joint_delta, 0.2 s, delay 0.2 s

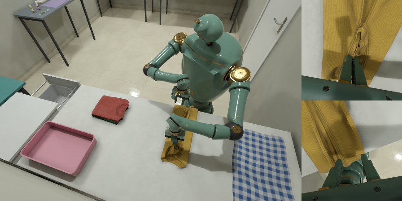R joints 80 3 -79 115 125 -135 -49, 328 44 102, 0 1 -100, 45 -89 -1, 40. L joints 79 39 -73 95 112 -125 -49, 529 239 52, 0 15 -99, -59 80 12, 4. Torso joints 262. Base. Camera 858 490 964, -34 -52 -78, -81 58 -3

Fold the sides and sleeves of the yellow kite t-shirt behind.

L466547548555460563461499 B500500500
